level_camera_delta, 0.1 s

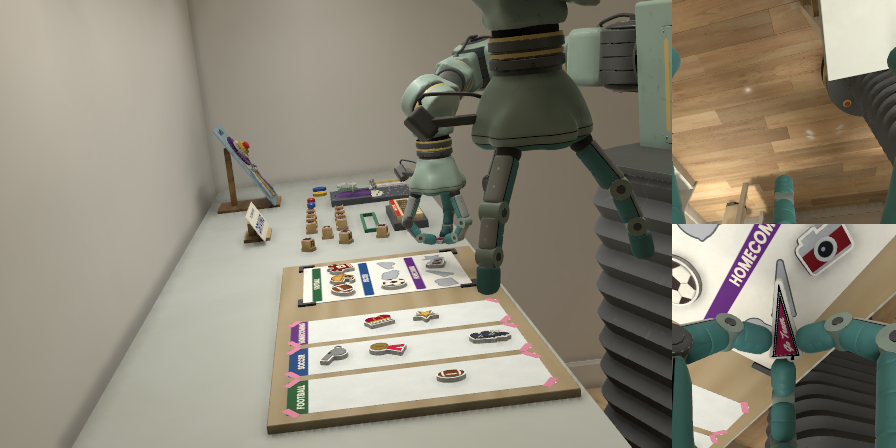R 141 362 1374, 0 100 0, 99 0 13, 19, tips 0 -18 132, 16 9 132, -15 8 132. L 150 194 679, 0 100 0, -33 0 95, 142, tips 0 82 147, 71 -41 147, -71 -41 147. Base. Camera 1251, -3 22 98, 99 11 0

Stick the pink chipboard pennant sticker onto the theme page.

R500514499500501500485t500503498i497496497m501499500 L500500500 B500500500
